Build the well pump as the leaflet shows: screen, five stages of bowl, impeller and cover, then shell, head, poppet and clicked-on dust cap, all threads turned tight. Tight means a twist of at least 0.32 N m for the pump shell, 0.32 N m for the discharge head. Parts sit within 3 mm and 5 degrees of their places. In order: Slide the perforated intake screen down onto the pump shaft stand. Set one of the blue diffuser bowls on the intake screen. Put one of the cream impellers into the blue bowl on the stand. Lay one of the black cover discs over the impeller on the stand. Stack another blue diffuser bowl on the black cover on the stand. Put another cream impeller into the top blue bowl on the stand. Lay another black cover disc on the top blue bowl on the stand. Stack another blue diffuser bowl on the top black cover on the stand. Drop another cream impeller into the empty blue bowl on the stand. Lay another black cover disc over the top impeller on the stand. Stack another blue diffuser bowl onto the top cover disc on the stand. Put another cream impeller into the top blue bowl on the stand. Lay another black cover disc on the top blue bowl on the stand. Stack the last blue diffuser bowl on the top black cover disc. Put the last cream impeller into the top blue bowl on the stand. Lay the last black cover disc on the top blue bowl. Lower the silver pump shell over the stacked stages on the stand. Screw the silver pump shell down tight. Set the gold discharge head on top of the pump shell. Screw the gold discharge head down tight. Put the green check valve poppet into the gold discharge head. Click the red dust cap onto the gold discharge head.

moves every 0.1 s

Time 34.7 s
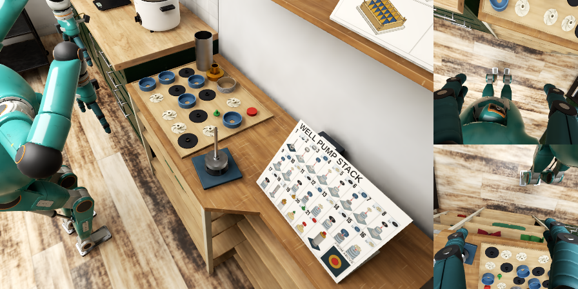C549 R400667423501600500432501573126t500425646i512574647m488574647e396635353 L371653496499600500568501427126t500575645i512426647m488426647e317607545

hold
R500496500 L499496500e502501501
R499488499501500499500e505499502 L499487499501500499500e504499501
R498479499e507494503 L499478498e504493499
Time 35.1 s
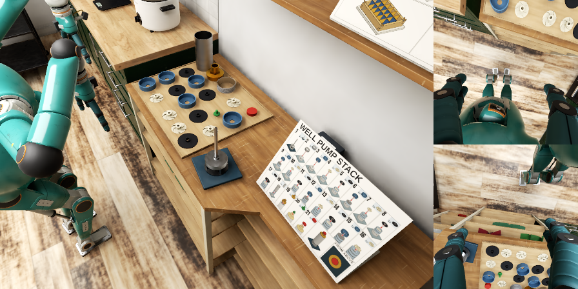C549 R400664422502600501432500573126t500425646i512574647m488574647e397635353 L371648496500600501568501427126t500575645i512426647m488426647e318607545

R499473499501500499500e506486503 L498472498501500499500e502487496
R499472499e501478501 L498472499e499484494
R500475500e499476500 L500475499e498485493
R500481500499500500500e496475499 L501482501e497488493
